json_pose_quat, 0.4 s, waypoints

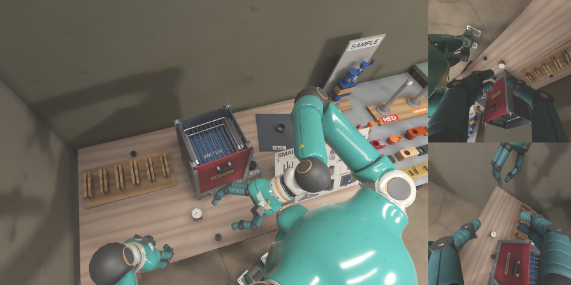R 269 173 460, 32 68 -66, 89 3 46, 66, tips 0 -42 146, 12 41 146, -12 41 147. L 319 367 389, 11 -26 -96, 92 39 0, 20, tips 0 19 146, 12 -18 147, -12 -18 147. Base. Camera 154 310 1109, 40 -31 -86, -60 -80 1
{"right": {"position": [0.269, 0.173, 0.460], "rotation": [0.095, -0.569, -0.713, -0.399], "gripper": 0.066, "thumb": [0.000, -0.042, 0.146], "index": [0.012, 0.041, 0.146], "middle": [-0.012, 0.041, 0.147]}, "left": {"position": [0.319, 0.367, 0.389], "rotation": [0.119, 0.545, 0.826, -0.078], "gripper": 0.020, "thumb": [0.000, 0.019, 0.146], "index": [0.012, -0.018, 0.147], "middle": [-0.012, -0.018, 0.147]}, "base": [0.000, 0.000, 0.000]}

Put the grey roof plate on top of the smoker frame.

{"right": {"position": [0.328, 0.025, 0.427], "rotation": [0.098, -0.577, -0.715, -0.382], "gripper": 0.067, "thumb": [0.000, -0.043, 0.146], "index": [0.012, 0.042, 0.146], "middle": [-0.012, 0.042, 0.147]}, "left": {"position": [0.320, 0.366, 0.389], "thumb": [0.000, 0.019, 0.145]}}
